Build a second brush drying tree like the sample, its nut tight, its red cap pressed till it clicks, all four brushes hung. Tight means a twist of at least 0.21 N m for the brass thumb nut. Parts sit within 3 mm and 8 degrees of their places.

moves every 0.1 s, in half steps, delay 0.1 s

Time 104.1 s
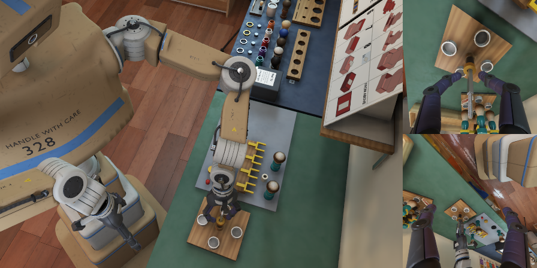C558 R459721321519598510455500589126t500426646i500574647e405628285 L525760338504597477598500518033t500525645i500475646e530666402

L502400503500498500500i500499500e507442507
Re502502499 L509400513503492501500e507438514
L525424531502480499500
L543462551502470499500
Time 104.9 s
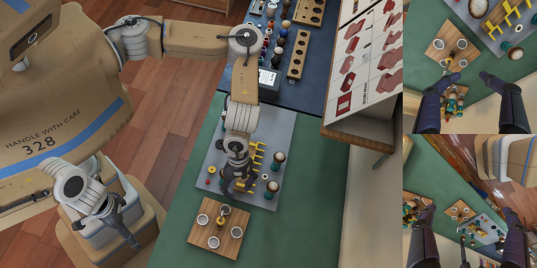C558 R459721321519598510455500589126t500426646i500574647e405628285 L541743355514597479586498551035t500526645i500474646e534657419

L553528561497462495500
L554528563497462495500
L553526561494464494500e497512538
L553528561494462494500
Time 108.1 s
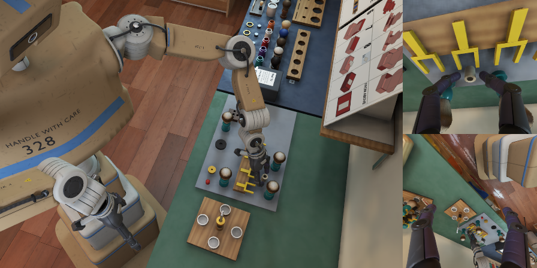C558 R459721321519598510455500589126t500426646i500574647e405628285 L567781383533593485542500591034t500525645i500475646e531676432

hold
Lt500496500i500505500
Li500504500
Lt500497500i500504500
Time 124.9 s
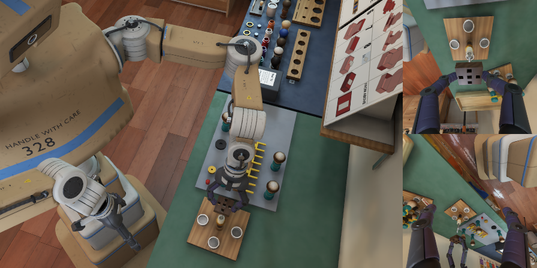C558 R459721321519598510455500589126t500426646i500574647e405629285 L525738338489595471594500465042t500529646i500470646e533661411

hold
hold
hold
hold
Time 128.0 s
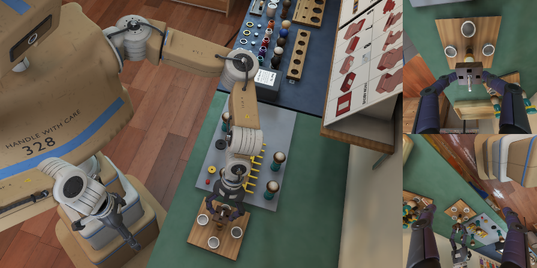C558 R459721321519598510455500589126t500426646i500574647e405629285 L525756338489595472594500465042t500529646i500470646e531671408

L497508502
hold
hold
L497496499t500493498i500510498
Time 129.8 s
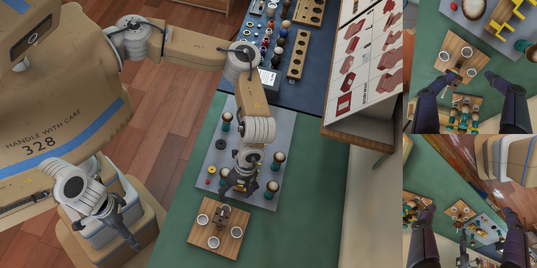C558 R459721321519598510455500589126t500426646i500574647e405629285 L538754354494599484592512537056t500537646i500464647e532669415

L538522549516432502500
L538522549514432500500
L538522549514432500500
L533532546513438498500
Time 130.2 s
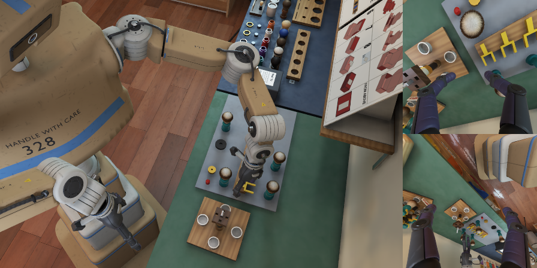C558 R459721321519598510455500589126t500426646i500574647e405629285 L549760367498600495555506583056t500537646i500464647e532671417

L528544539512446497500
L517546525507466496500
L505536511502486496500
L498518501
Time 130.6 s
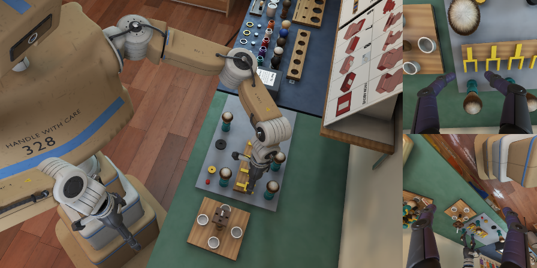C558 R459721321519598510455500589126t500426646i500574647e405629285 L553769373500600500531500595056t500537646i500464647e531677415

hold
hold
L497496502
hold
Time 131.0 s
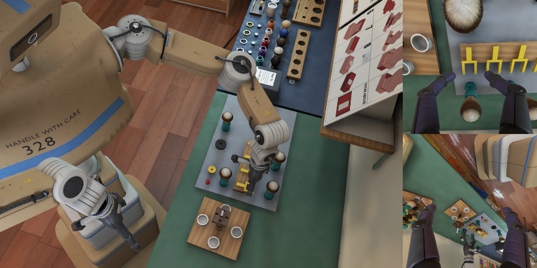C558 R459721321519598510455500589126t500426646i500574647e405629285 L553771373500600500531500595056t500537646i500464647e530677415

hold
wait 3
L496512501t500495500i500505500
L494528499
L494532499t500495500i500505500
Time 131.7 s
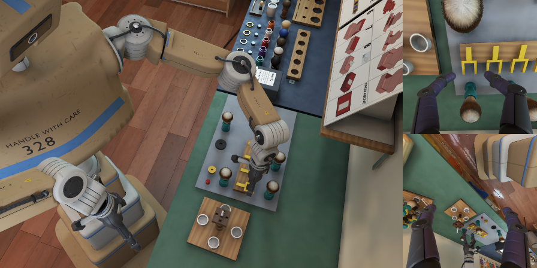C558 R459721321519598510455500589126t500426646i500574647e405629285 L553773373500600500531500595051t500534646i500466647e530679414

L496528501t500493498i500511498
L496522501t500499500i500501500
L496516501i500499500
L497508499500500500500t500502501
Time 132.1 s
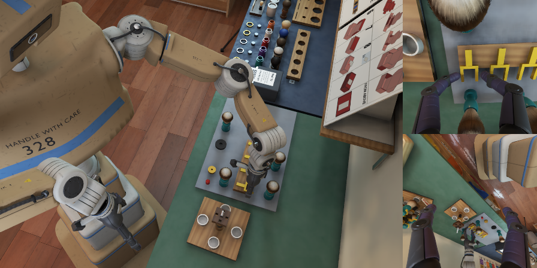C558 R459721321519598510455500589126t500426646i500574647e405629285 L553780372500600500531500595042t500530646i500472646e528682411

hold
L497496502
hold
hold
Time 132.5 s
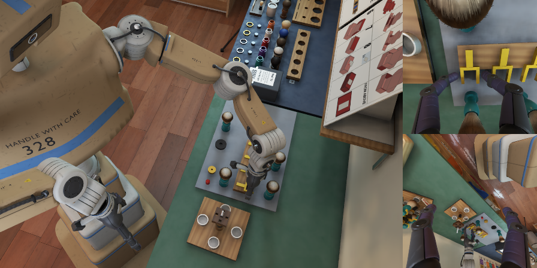C558 R459721321519598510455500589126t500426646i500574647e405629285 L553781372500600500531500595044t500531646i500470646e528682411

hold
Lt500495500i500504500
hold
Lt500495500i500504500
Lt500495500i500504500
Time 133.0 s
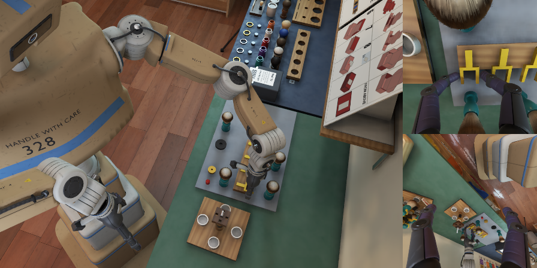C558 R459721321519598510455500589126t500426646i500574647e405629285 L553781372500600500531500595036t500526646i500474646e528682411

Lt500495500i500504500
Lt500499500i500501500
Lt500492497i500513496
Lt500484494i500525491
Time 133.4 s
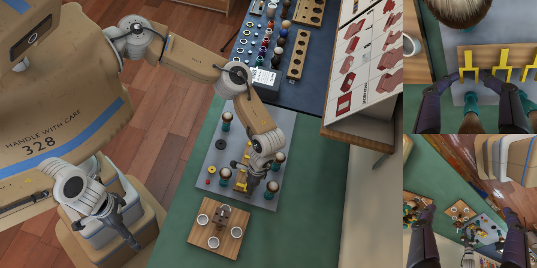C558 R459721321519598510455500589126t500426646i500574647e405629285 L553781372500600500531500595033t500524647i500474647e528682411

Lt500478491i500532487
hold
Lt500478491i500531487
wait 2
L496478501
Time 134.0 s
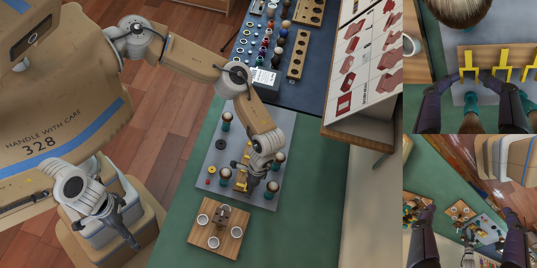C558 R459721321519598510455500589126t500426646i500574647e405629285 L553781372500600500531500595030t500522646i500476646e528682411

L496456501
L496440501
L495428496498500501500e513460513
L488422479494502499500
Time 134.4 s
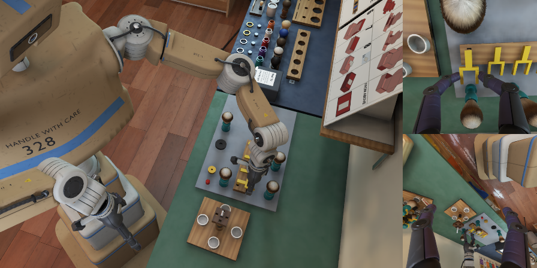C558 R459721321519598510455500589126t500426646i500574647e405629285 L553767371501600499531501595030t500522646i500476646e531676415

L479426457492502496500
L471434438488502493500
L468448426484502494500e502478474
L466454419484502494500e499476469
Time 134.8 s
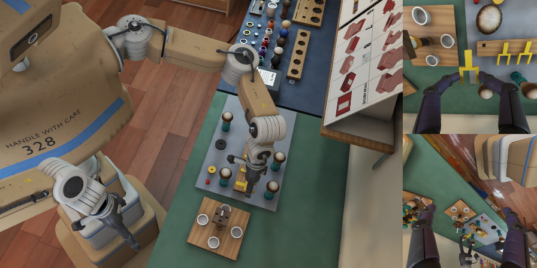C558 R459721321519598510455500589126t500426646i500574647e405629285 L548755359505599490532508594030t500522646i500476646e532670414

L465454418484502494500e496482469
L464456421483502492500
L465458425483504492500
L472472439487504494500
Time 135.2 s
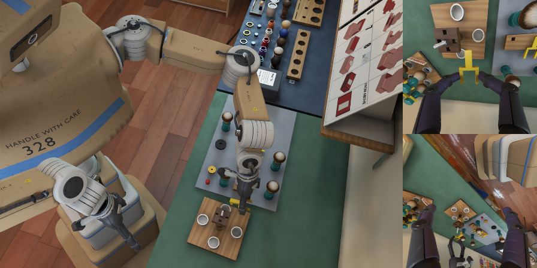C558 R459721321519598510455500589126t500426646i500574647e405629285 L541745339511597477536518592030t500522646i500476646e531667408

L481490457491502497500
L488510479
L494520494
L496516501499500498500
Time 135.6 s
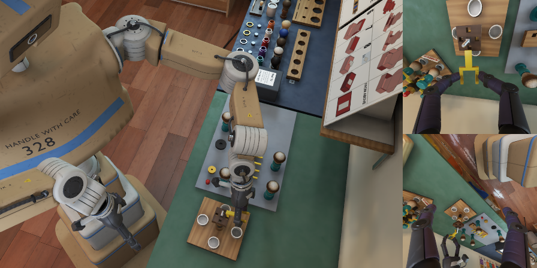C558 R459721321519598510455500589126t500426646i500574647e405629285 L539748334511596474536520591030t500522646i500476646e530669404

hold
hold
hold
hold
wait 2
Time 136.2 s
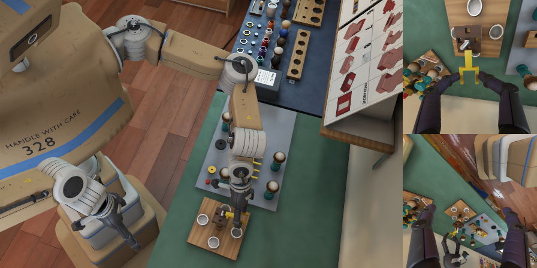C558 R459721321519598510455500589126t500426646i500574647e405629285 L539749334512596474536521591030t500522646i500476646e530669405

L496502498501500502500
L495506496501500504500
L494504499
L497502502
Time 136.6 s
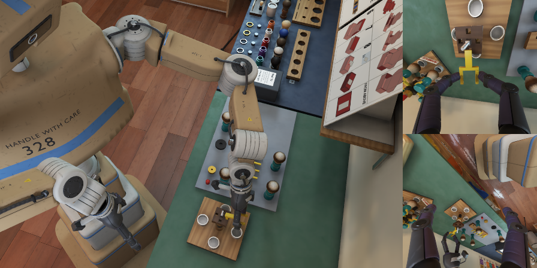C558 R459721321519598510455500589126t500426646i500574647e405629285 L539750334510596474536521591030t500522646i500476646e530670404

L496500505500500500500
L496498505503500501500
L496500501507500503500
L498502497512500504500
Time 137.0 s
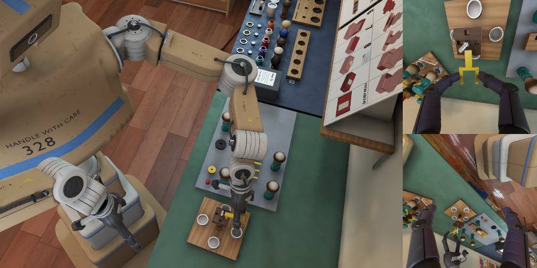C558 R459721321519598510455500589126t500426646i500574647e405629285 L539751334508597477535518592030t500522646i500476646e530670403

L498502494518500505500
L498504494523500506500
L497504492527500508500
L498506494524500508500
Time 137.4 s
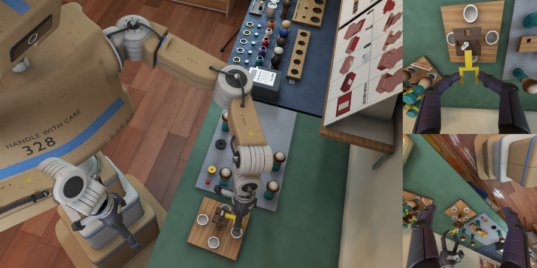C558 R459721321519598510455500589126t500426646i500574647e405629285 L539753333503600492535506593030t500522646i500476646e523668388

L496508498518500509500
L499506498510498508500e436498429
L498506501
L498508504499498498500
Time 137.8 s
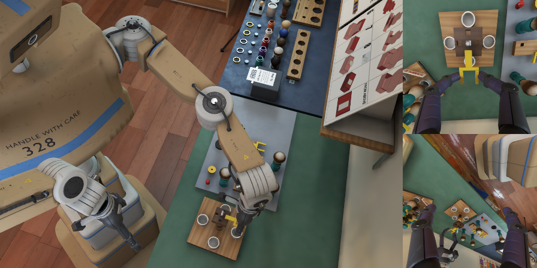C558 R459721321519598510455500589126t500426646i500574647e405629285 L540755332497600501534500594030t500522646i500476646e513667374

L497506507498498497500
hold
hold
hold
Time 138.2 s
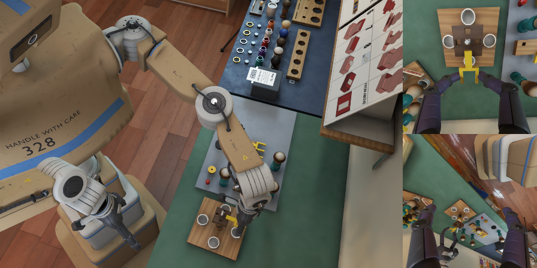C558 R459721321519598510455500589126t500426646i500574647e405629285 L540756333498600500534501594030t500522646i500476646e514668375

Lt500484494i500524491
L495494503t500494499i500509498
Lt500501500i500499500
L493490504t500503500i500497500
L493480504t500505500i500495500e504484499
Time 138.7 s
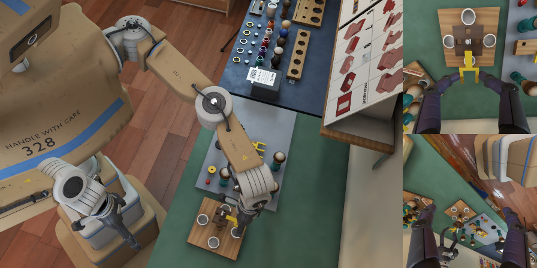C558 R459721321519598510455500589126t500426646i500574647e405629285 L540756332498600500534500594034t500525646i500474646e514667375

L497468507t500506500i500495500e509472503
L499448517i500497500e525456519
L503444534e537450538
L516474564500498500500e547468560
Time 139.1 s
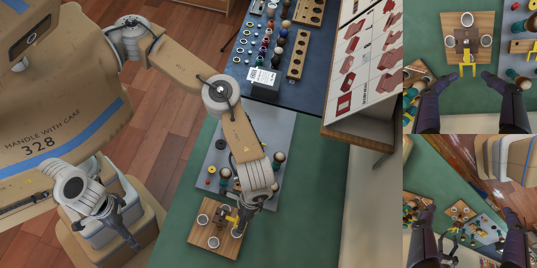C558 R459721321519598510455500589126t500426646i500574647e405628285 L541747335499600500534500594044t500530646i500470646e520658382

L524510590e550496579
L527528599501498502500e541512581
L530532600
L529530598502498499500
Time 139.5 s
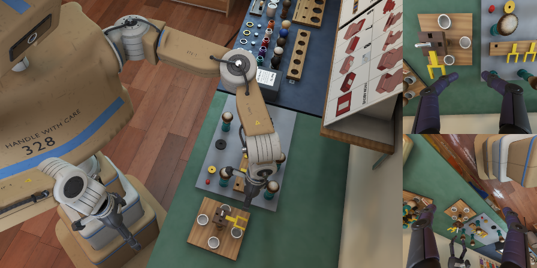C558 R459721321519598510455500589126t500426646i500574647e405629285 L548753359499600500532500595044t500531646i500470646e530659401

L528528597
L528530597
L528532597500498500500
L525538584499498498500
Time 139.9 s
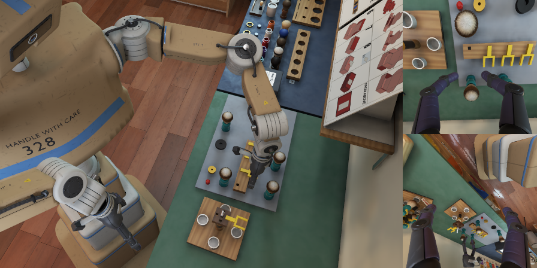C558 R459721321519598510455500589126t500426646i500574647e405629285 L555761380499600500531500595044t500531646i500470646e534662419

L519546569
L510544541
L501538516
L498520504
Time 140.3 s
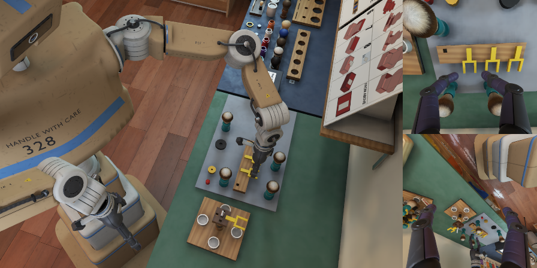C558 R459721321519598510455500589126t500426646i500574647e405629285 L557770387499600500531500595044t500531646i500470646e533667424

hold
hold
hold
hold
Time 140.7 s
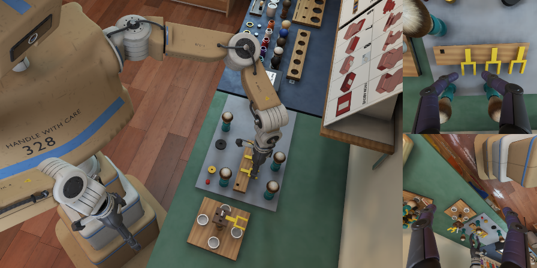C558 R459721321519598510455500589126t500426646i500574647e405629285 L557771387500600500531500595044t500531646i500470646e533668424

hold
L496512498
L495528496
L498532497501500497500
L497528499
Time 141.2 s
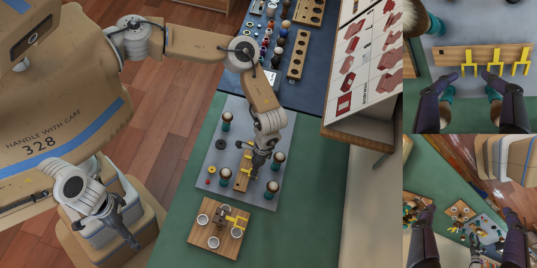C558 R459721321519598510455500589126t500426646i500574647e405629285 L557776387500600500531500595044t500531646i500470646e533671421

L496522498
L497516499
L496508501
hold
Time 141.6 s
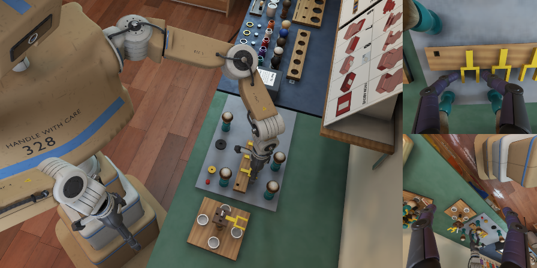C558 R459721321519598510455500589126t500426646i500574647e405629285 L557780387500600501531499595044t500531646i500470646e532674420

hold
hold
L498496501t500495500i500504500
hold
Lt500495500i500504500
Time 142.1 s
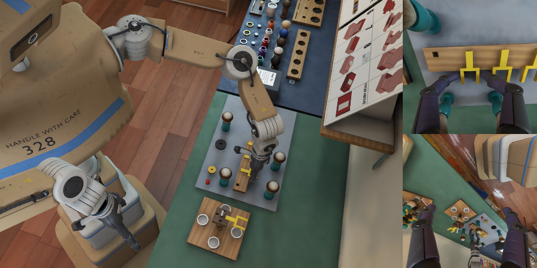C558 R459721321519598510455500589126t500426646i500574647e405629285 L557780387501600500531499595040t500528646i500471646e532674420

Lt500495500i500504500
Lt500495500i500504500
Lt500499500i500501500
Lt500492497i500512496
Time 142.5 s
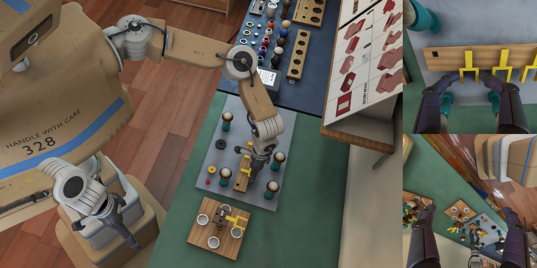C558 R459721321519598510455500589126t500426646i500574647e405629285 L557780387501600500531499595033t500524646i500474647e532674420

Lt500484494i500524491
Lt500479491i500532487
hold
Lt500479491
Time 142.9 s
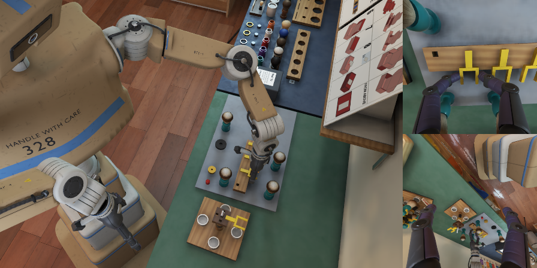C558 R459721321519598510455500589126t500426646i500574647e405629285 L557781387501600500531499595030t500522645i500476646e532674420

Lt500479492
hold
hold
L496476501
L496452501
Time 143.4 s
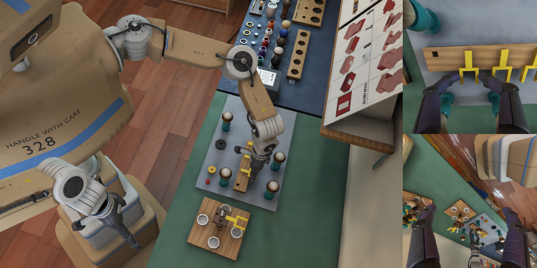C558 R459721321519598510455500589126t500426646i500574647e405629285 L557779387501600500531499595030t500522645i500476646e532673421

L496432501500502500500
L493420497498508501500
L481426486498532504500
L468438473499556506500e502460492
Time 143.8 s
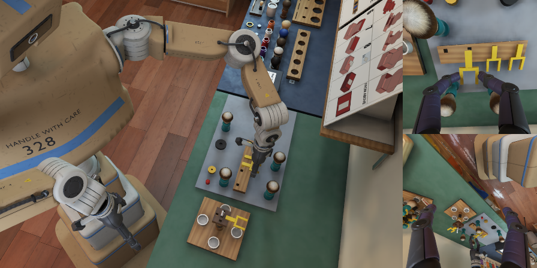C558 R459721321519598510455500589126t500426646i500574647e405629285 L556764385500600499541501591030t500522645i500476646e534664426

L463456469499568506500e501468480
L462468468496570505500e503480479
L463474467494572506500e500486478
L463476469494570506500e497486478
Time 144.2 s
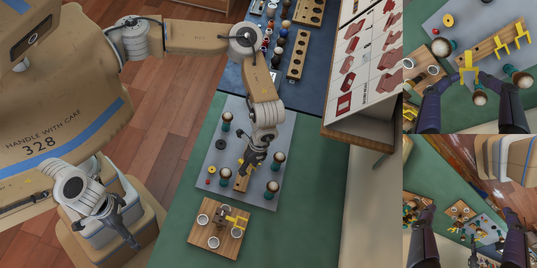C558 R459721321519598510455500589126t500426646i500574647e405629285 L547756377495600497585506552030t500522645i500476646e534658423

L460474469493572504500e502482477
L462474468492570503500
L462474468491570504500
L461474466491570504500
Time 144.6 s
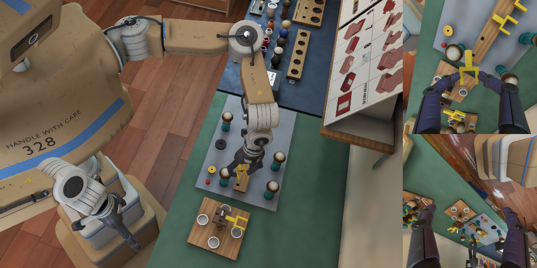C558 R459721321519598510455500589126t500426646i500574647e405629285 L540751370490599495599510506030t500522645i500476646e534654419

L465474468489568502500
L462474468488572503500
L463474469488570503500
L463474469487568502500e493480471
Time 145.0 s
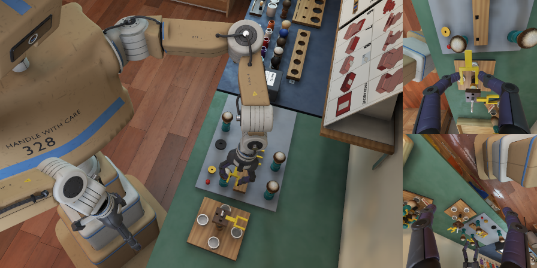C558 R459721321519598510455500589126t500426646i500574647e405629285 L532746362485599493585509448030t500522645i500476646e533651415

L462474468486568500500
L462474468484570501500
L462474468484570501500
L463474469483568499500
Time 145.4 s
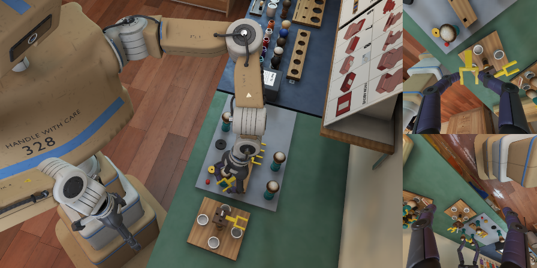C558 R459721321519598510455500589126t500426646i500574647e405629285 L525741356481598491552502415030t500522645i500476646e532647411

L462474468483570499500
L462476468483570499500
L462480468480570499500
L463492469480568499500
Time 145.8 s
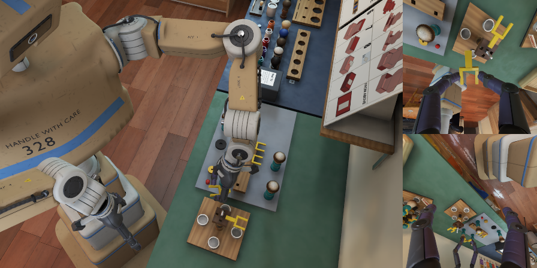C558 R459721321519598510455500589126t500426646i500574647e405629285 L517737348476597489501489401030t500522645i500476646e530643406

L468524473483556499500e490510463
L474552479486544500500e495532467
L485552488490524499500e500546481
L494540499e503536493
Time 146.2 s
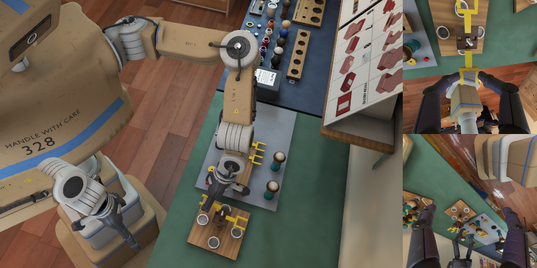C558 R459721321519598510455500589126t500426646i500574647e405629285 L512745343472595488469479407030t500522645i500476646e529649400

L497522502499500498500e502522496
Le498506494
hold
hold
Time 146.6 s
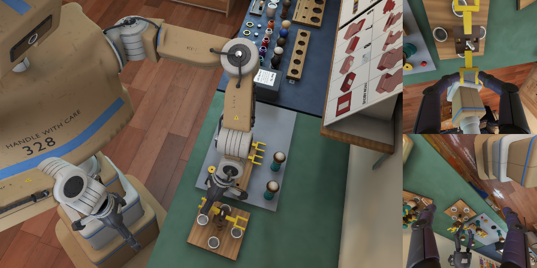C558 R459721321519598510455500589126t500426646i500574647e405629285 L512749344473595488468479407030t500522645i500476646e529651400

L498498501
hold
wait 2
L497502499
L496506498499498498500
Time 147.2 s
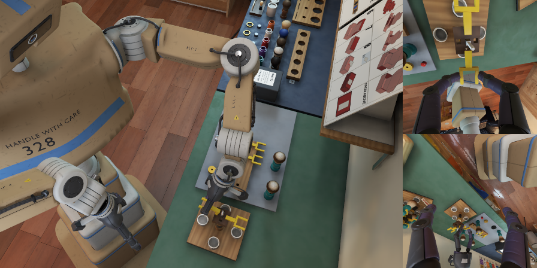C558 R459721321519598510455500589126t500426646i500574647e405629285 L512749344473595488469479407030t500522645i500476646e529651399

L497506499
L500502500
L501500502501500497500
hold
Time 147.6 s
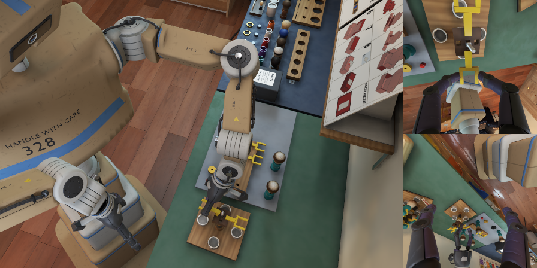C558 R459721321519598510455500589126t500426646i500574647e405629285 L513750343474596487469479407030t500522645i500476646e529652399

L497500499503500493500
L494502499507500488500
L493502497509500482500
L492504496513500477500
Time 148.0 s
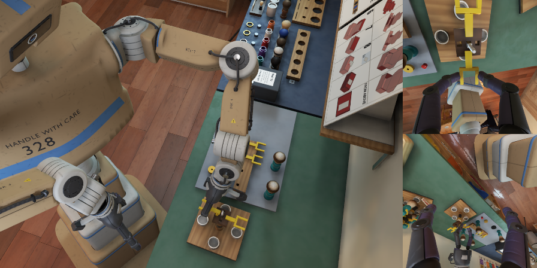C558 R459721321519598510455500589126t500426646i500574647e405629285 L512751343480597490468484407030t500522645i500476646e528651395

L489506495513500477500
L489506495512500478500
L492508498507500481500
L493510500501500487500
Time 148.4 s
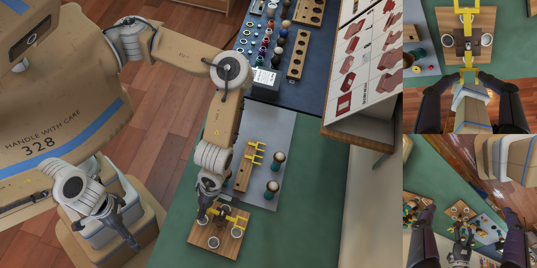C558 R459721321519598510455500589126t500426646i500574647e405629285 L511754342498600500466499406030t500522645i500476646e522650385

L496512501498498494500
L497514502
L497508502
hold
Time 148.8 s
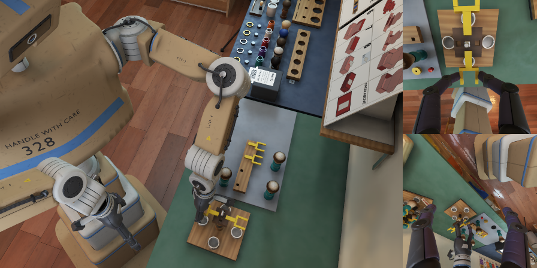C558 R459721321519598510455500589126t500426646i500574647e405629285 L511756342501600499467500406030t500522645i500476646e522652384

hold
Lt500490497i500517495
L498496501t500500499i500501500
L497494499t500502500i500498500
L497492499t500504500i500496500
